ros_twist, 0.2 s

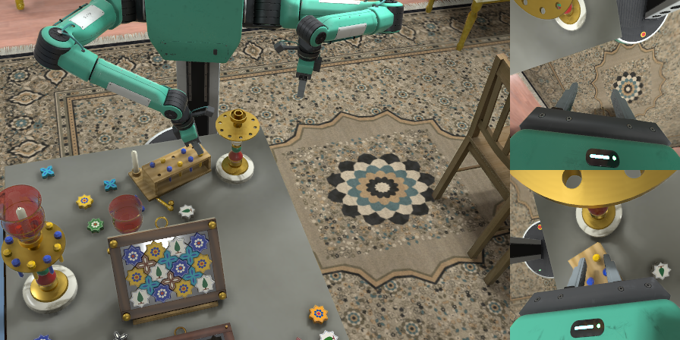R 485 32 918, -8 34 -94, 97 23 0, 34. L 385 357 1108, 1 0 -100, -98 21 -1, 65. Base. Camera 1793 104 2298, -66 6 -75, 1 100 7

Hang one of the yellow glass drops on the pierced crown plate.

right_twist: {linear: {x: 0.001, y: 0.015, z: -0.037}, angular: {x: 0.00, y: 0.00, z: 0.00}}
right_gripper: {position: 0.034}
left_twist: {linear: {x: 0.000, y: 0.000, z: 0.000}, angular: {x: 0.00, y: 0.00, z: 0.00}}
left_gripper: {position: 0.065}
cmd_vel: {linear: {x: 0.000, y: 0.000}, angular: {z: 0.00}}
